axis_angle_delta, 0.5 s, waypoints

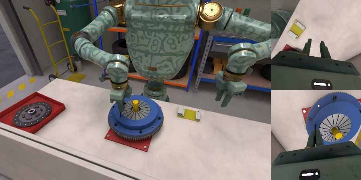R 479 -55 170, 0 0 -100, -100 -8 0, 6. L 341 352 209, 0 0 -100, 87 49 0, 30. Base. Camera 922 168 642, -75 -27 -60, -33 94 -1

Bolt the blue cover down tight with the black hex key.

right position: 1.3 -1.7 -2.1; rotation: 0.05 -1.00 0.01 10.2; gripper: 0.0
left position: 0.0 0.0 0.0; rotation: -0.17 -0.98 -0.06 0.1
base: 0.0 0.0 0.0
